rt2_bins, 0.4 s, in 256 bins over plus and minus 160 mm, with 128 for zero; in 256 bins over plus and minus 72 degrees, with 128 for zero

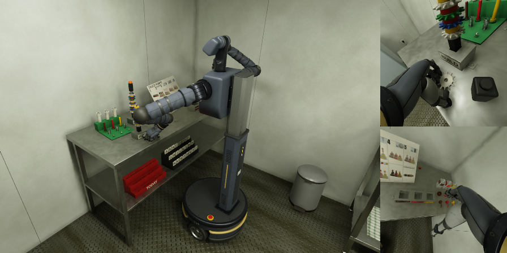R 331 -430 1183, 0 0 -100, 87 -50 0, 96, tips 15 -12 123, 21 106 124, 4 106 125, -13 107 122, -28 104 102. L 400 290 797, 29 -15 -95, -45 -90 1, 30, tips 16 -16 107, 16 -78 108, 6 -44 74, -10 -40 66, -21 -39 60. Base. Camera -647 1216 1613, 54 -71 -46, -79 -61 2

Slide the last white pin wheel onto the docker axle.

0 128 128 128 128 128 128 0 128 128 128 128 128 128 128 128 128 128 128 128 128 128 128 128 128 128 128 128 128 195 129 124 128 129 132 128 128 128 128 128 128 128 128 128 128 128 128 128
